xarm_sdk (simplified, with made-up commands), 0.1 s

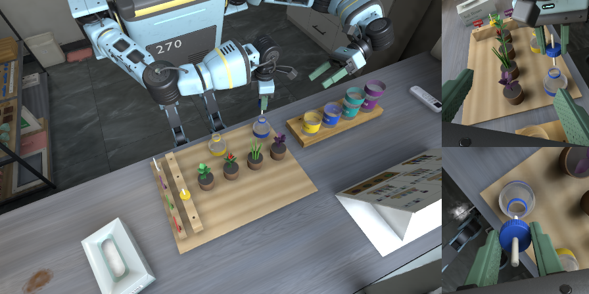R 391 176 170, 0 1 -100, 93 -37 -1, 32. L 472 325 272, -1 -89 -46, -86 24 -45, 90. Base. Camera 960 -186 841, -56 18 -81, 40 91 -7
right.set_servo_cartesian([390.7, 176.1, 170.0, -179.7, -0.5, 68.4])
right.set_gripper_position(248)
left.set_servo_cartesian([472.2, 325.1, 272.0, -135.9, -49.9, -142.2])
left.set_gripper_position(693)
base.move(0.0, 0.0, 0.0)

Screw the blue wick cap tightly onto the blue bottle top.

right.set_servo_cartesian([391.9, 177.1, 155.1, -179.9, -0.4, 68.4])
right.set_gripper_position(218)
left.set_servo_cartesian([472.3, 325.0, 272.0, -135.9, -49.9, -142.3])
base.move(0.1, 0.0, 0.0)
